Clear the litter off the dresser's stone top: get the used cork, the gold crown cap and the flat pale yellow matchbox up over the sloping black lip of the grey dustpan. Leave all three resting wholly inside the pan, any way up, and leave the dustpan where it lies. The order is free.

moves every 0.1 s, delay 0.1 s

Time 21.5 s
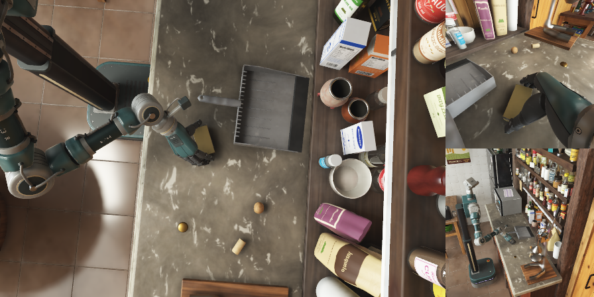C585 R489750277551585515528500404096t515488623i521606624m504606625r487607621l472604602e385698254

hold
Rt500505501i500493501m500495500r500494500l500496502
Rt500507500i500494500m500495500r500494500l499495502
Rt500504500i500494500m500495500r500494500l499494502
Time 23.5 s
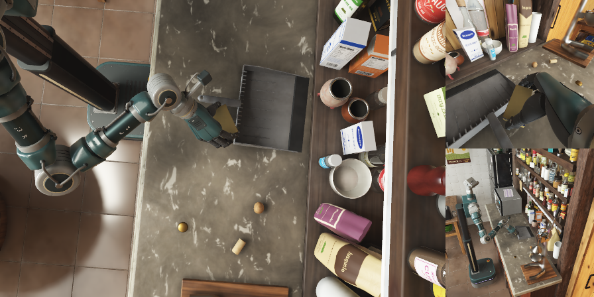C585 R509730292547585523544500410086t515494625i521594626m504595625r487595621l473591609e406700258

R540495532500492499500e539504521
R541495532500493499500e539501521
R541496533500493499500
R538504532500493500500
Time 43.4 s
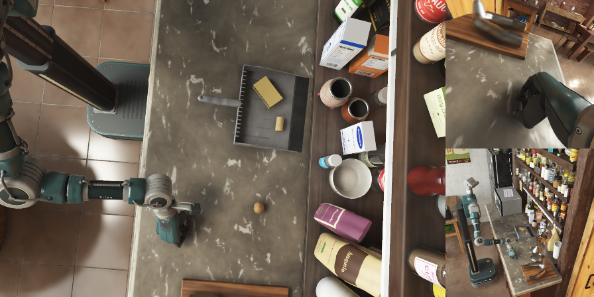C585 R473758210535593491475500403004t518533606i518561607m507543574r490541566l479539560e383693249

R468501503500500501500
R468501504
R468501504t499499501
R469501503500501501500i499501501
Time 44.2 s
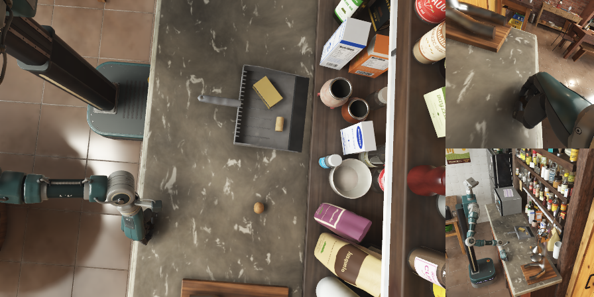C585 R449758212533594491474500403004t517533606i518562608m507543574r490541566l479539560e361686249

hold
R499501501
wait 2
R493501502t500499500
R487501502
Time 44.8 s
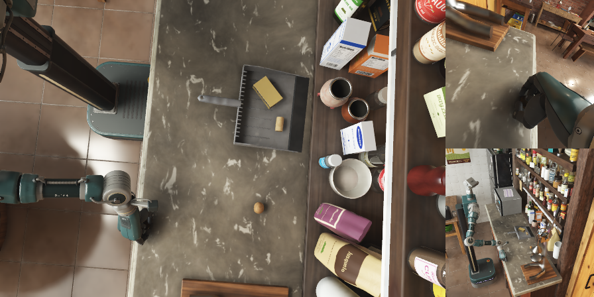C585 R447758212533594491474500403005t517533606i518562608m507543574r490541566l479539560e359685249

R486501502
R488501502t500499501
R491501502
R494501502
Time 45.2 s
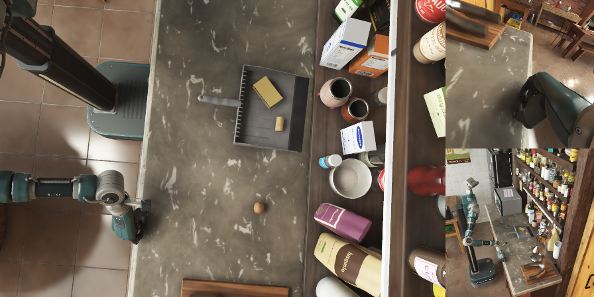C585 R442758212533594491475500403005t517532606i518562608m507543574r490541566l479539560e355683250

hold
R498501501t499500500
hold
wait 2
R500500501501497502500t499497501i499503500
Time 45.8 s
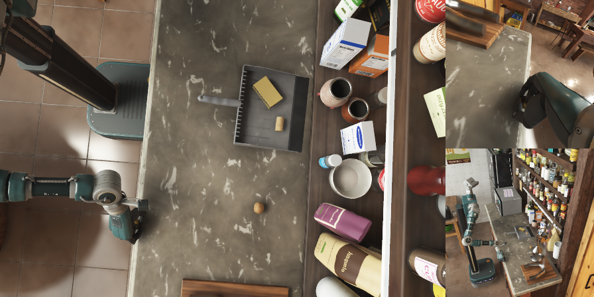C585 R441758212533594491475500403005t518532606i518562608m507543574r490541566l479539560e354683251

R500499501501494504500t498490501i498510500e504489489
R500498501501493505500t497484501i498517499
R500497501501493506500t497486499i499511499
R499497502501492506500t498488499
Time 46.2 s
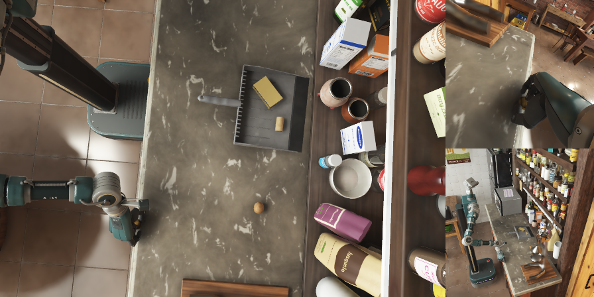C585 R441758212529595494481500402019t516523607i517572608m507543574r490541566l479539560e355679247

R498498502501492505500t500496499
R495498502501495503500t501501499i500499500
R493499502t502503499
R493500502
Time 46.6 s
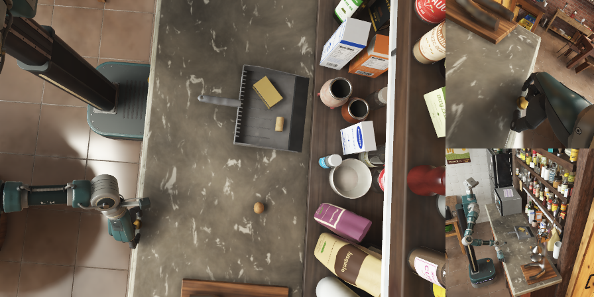C585 R439757213522597499491501400029t515515607i516576607m507543574r490541566l479539560e355674244

R492502503t501501500
R494503503
R497504502
R499504501
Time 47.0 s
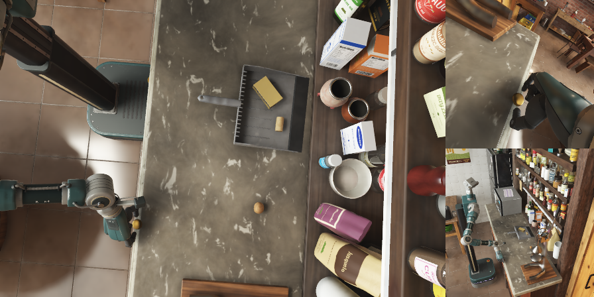C585 R436758214523597499491501400027t516517607i516576607m507543574r490541566l479539560e353674245

R500503501
hold
R500501501
hold
Ri500500501
Rt499500500
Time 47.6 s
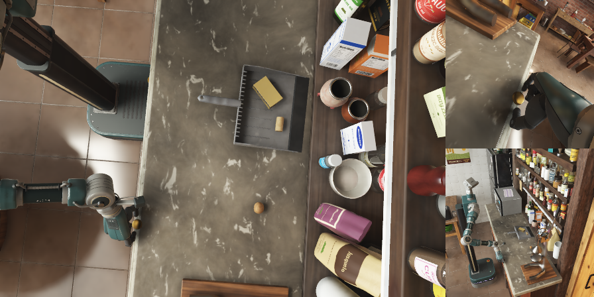C585 R436759214523597499491501400026t516518606i516575607m507543574r490541566l479539560e353675246

R501501500
R502501500i500501501
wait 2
Rt501503500i500498501
Rt501505500i500495500
hold
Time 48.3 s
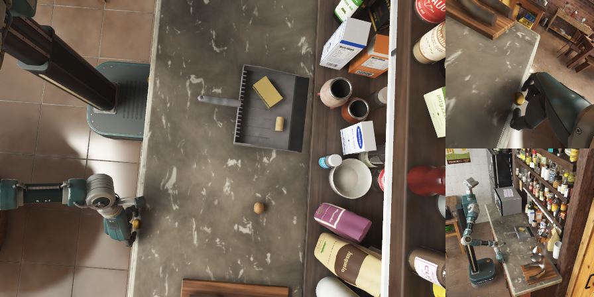C585 R436759213522597498491500400024t516519606i516574607m507543574r490541566l479539560e353675246

Ri501495500
Ri500495500
Ri500495500
Rt500497500i501495500
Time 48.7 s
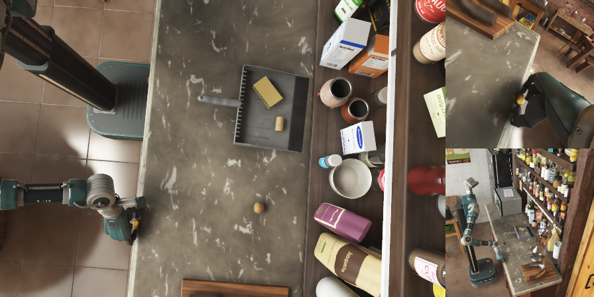C585 R436759214522597499491501400018t516522606i517568607m507543574r490541566l479539560e353675246

Ri501495500
Ri501496500
Ri500496501
R501500502i500496501
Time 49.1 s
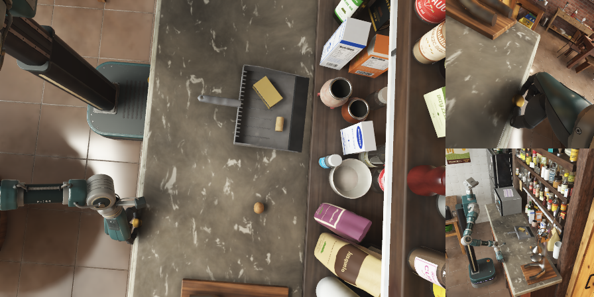C585 R436759213522597499491501400018t517520606i518563607m507543574r490541566l479539560e353675246

Rt500501500i500499500
Rt500504499i500498498m500500498r500500497l500500498
Rm500500497l501500497
Rt500504500i500497499m500500497r500500497
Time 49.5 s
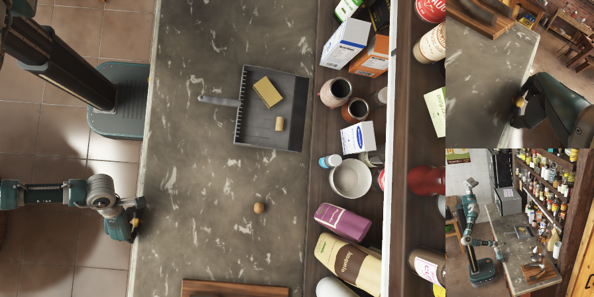C585 R436759214522597499491501400016t517521606i518561607m507543574r490541566l478539559e353675246

Rm500500497r500500497l501501497
Ri501496499m500500497r500500497
R502497500t500502499m500500497r500500497l500500498
R503495500m500500497r500500497l500500498e503495495
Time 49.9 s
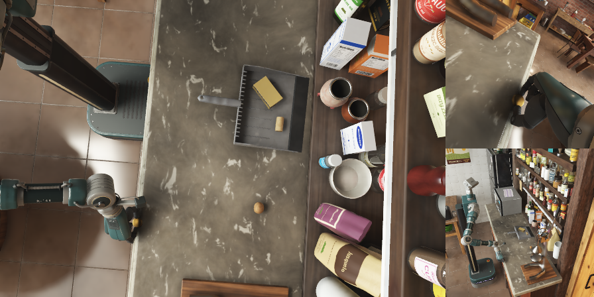C585 R436759214523597499491501400014t517523607i518562608m507543570r490541562l479540555e353675246

R503495501t500501499m500500497r500501498
Rt500500499i500497498m500501498l500501499
R500499501m500501500
Rm500500501r500500501l500500501
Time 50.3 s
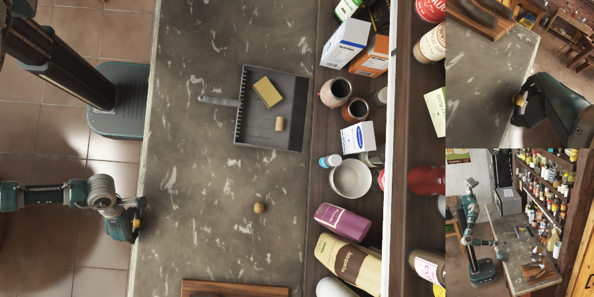C585 R437758214523597499491501400015t517523606i518562608m507544566r490541559l479540553e354674244

hold
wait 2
R500500500
hold
hold
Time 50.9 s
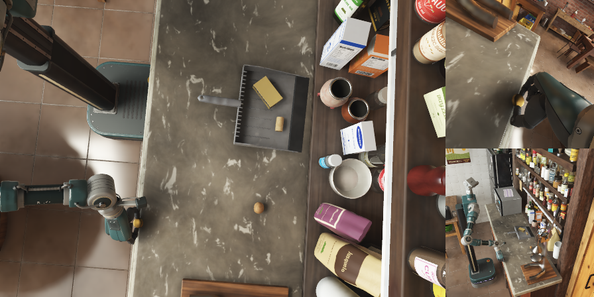C585 R437758213523597499491501400015t517522606i518562607m507544567r490541560l478540554e354674244

hold
R513487500499499500500
R527475501499497500500
R537473510500494500500e522494486
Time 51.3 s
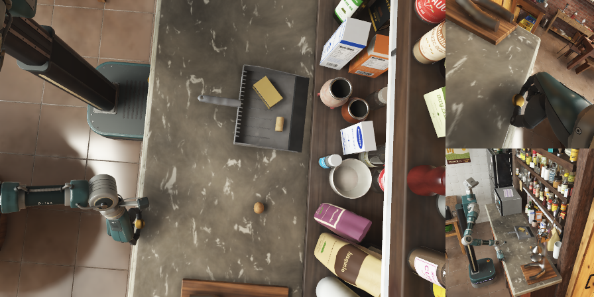C585 R441754213523597498492500400015t517522606i518562607m507544567r490541560l478540554e355674244

R539479521501493500500e525499488
R539486529500492500500e526507494
R538492534500492499500e526514499
R538494537500492499500e527518502
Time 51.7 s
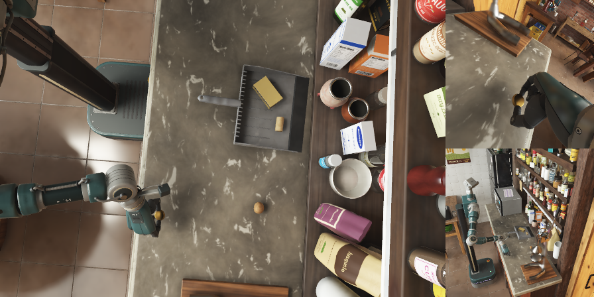C585 R460746224523597501505500400015t517522606i518562607m507544567r490541560l478540554e368676239

R537494538500492499500e527520505
R537494537500492499500
R537494537501492499500
R537494537501492499500
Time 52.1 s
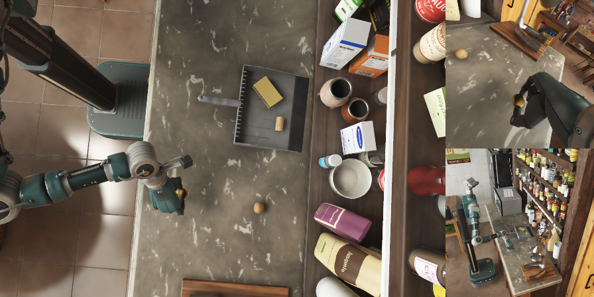C585 R477743240524597504516500401015t517522606i518562607m507544567r490541560l478540554e381686243

R537493537500492499500
R537493537500492499500
R536493537500492499500e533515515
R536494536500492499500e534512515
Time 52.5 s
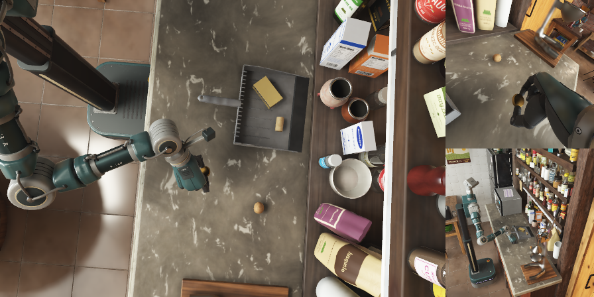C585 R491741254524597507527500404015t517522606i518562607m507544567r490541560l478540554e392693248

R536494536500492499500
R536493536500492499500
R536493537500492499500
R536493537500492499500
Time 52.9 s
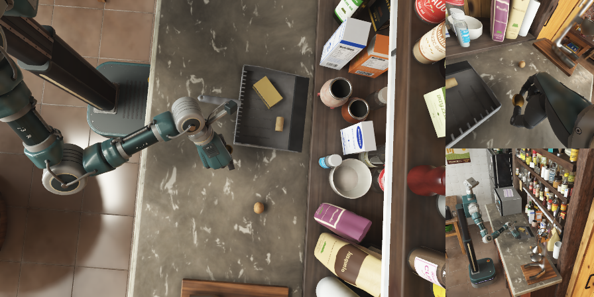C585 R508739269523597510538500407015t517522606i518562607m507544567r490541560l478540554e407698256

R536493537501492498500
R536494537501492498500t499501499i501497499m500500501e534500521
R536497536500493499500e534497522
R533508533500494499500
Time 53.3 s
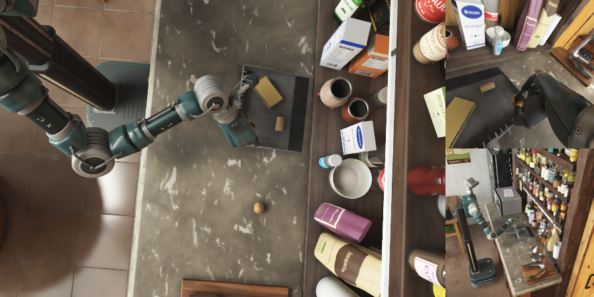C585 R525737285523596513549500413015t516522606i518562607m507544567r490541560l478540554e422700266

R528521529500495499500
R517532519500497499500
R506537509i500496499
R499533502t500502500m500500499r500501499l500500499
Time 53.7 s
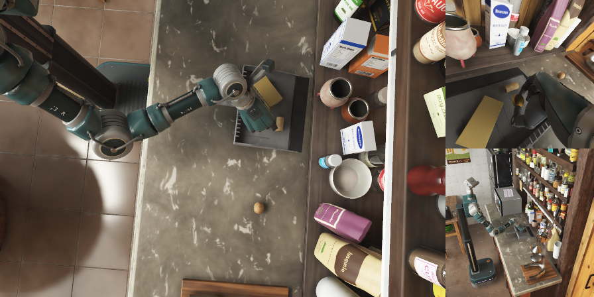C585 R536747295523596514554500416015t516522606i518562608m507544568r490541560l478540554e433701277

R498524501i501495498m500501498
R498512501i501496498r499501498l500501499
R499504501t500501499i501497499r499500500
Ri500497499m500500501l501500501
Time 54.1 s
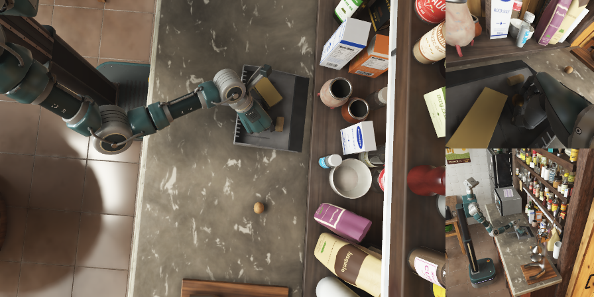C585 R535756295523596514554500416015t516523607i518562608m507545566r490542558l478541553e432703280

hold
Rr500500501
hold
R498499501
hold
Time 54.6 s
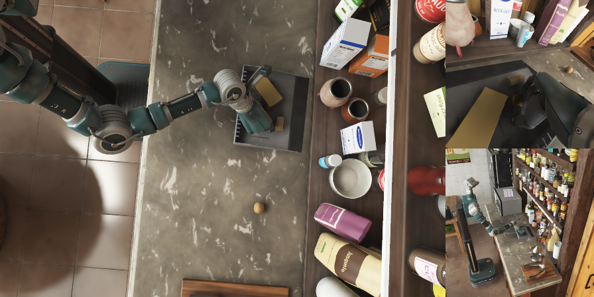C585 R535756295523596514554500416015t516523606i518562608m507544567r490542560l479541554e432703280

R498499501
hold
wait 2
R499498501i500498499
Rt500500501i500499500
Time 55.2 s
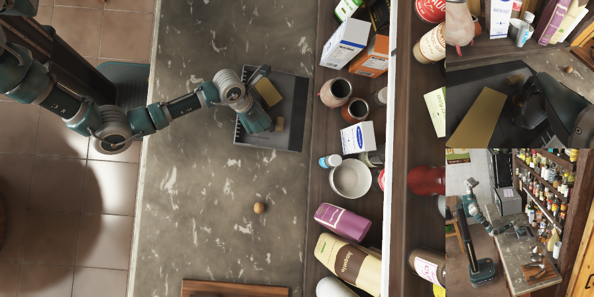C585 R535756295523596514554500416015t516523606i518562608m507544567r490542560l479541554e431703280

R499498501t500499500i500501500
R499497501t500498500i500502500
R499496501t500497500i500502500
R499493501t499497500i500503500
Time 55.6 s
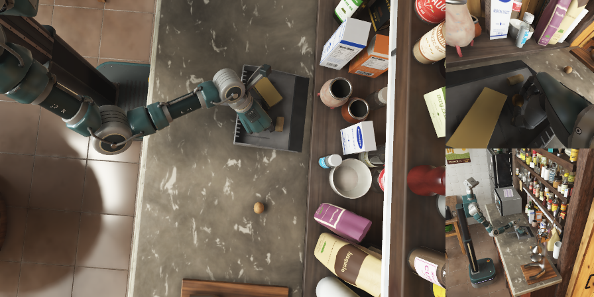C585 R535755295523596514554500416017t516521607i518563609m507544567r490542560l479541554e431703280

R499480501t499492504i499512499m500499503r500500502l500500502e504495492
R499465501i498512499m500499505
R497456500t500497501m500499505r500500502l500500503
R492453501t500502497m500500504r500500502
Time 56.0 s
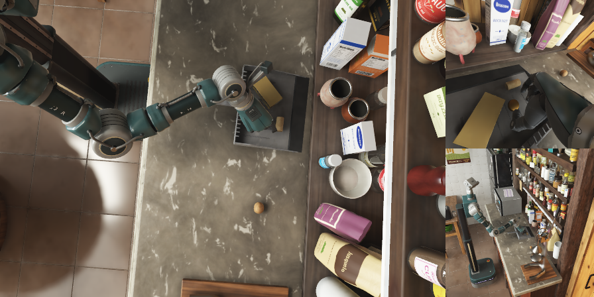C585 R535747295524596514554499416030t515514610i517574608m507544570r490542562l478540556e432701277

R481456503t501504497r500500502
R471461504r500500502l500500501e490497484
R462471504
R458480504r500499501l500499501
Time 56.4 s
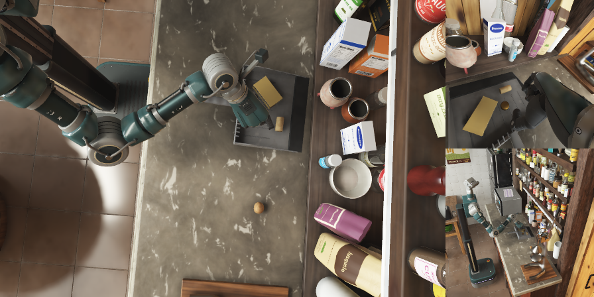C585 R526726296524596514554499416028t516517607i516577608m507543574r490542564l478540558e428700270

R460487504r500499501
R468491504l501499501
R482496503r500499501
hold
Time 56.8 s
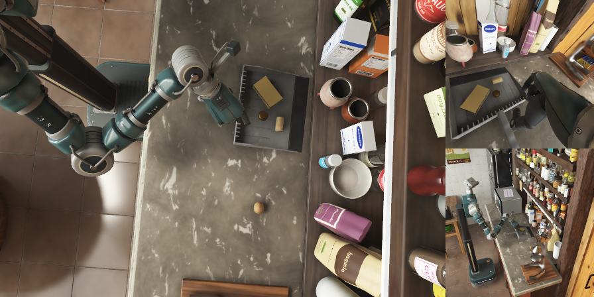C585 R511721297524596514554499416028t516517607i516577608m507543574r490541565l478539559e421701267

hold
hold
hold
hold
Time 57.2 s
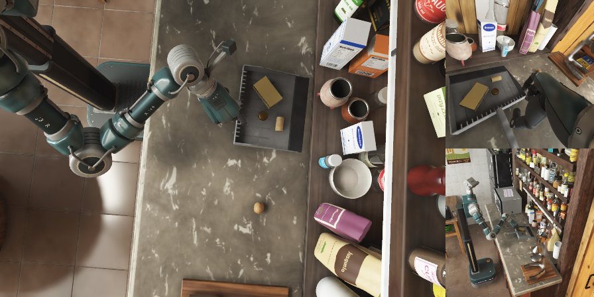C585 R510721297523596514554499416028t516517607i516577608m507543574r490540566l479539560e420701267

hold
R499499501
hold
hold
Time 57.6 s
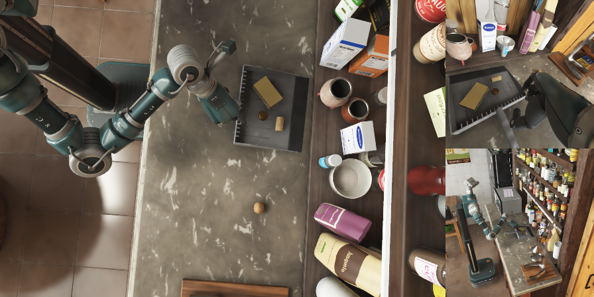C585 R510721297523596514554499416028t516517607i516577608m507543574r490540566l479539560e420701267

hold
hold
hold
hold
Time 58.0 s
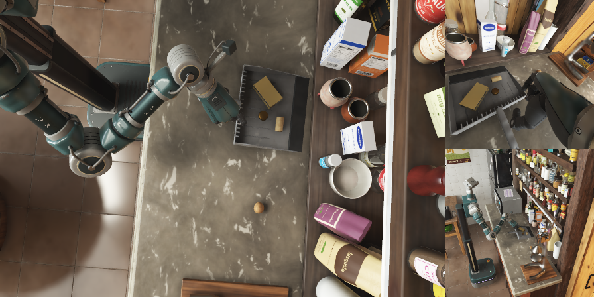C585 R510721297523596514554500416028t516517607i516577608m507543574r490540566l479539560e420701266

done
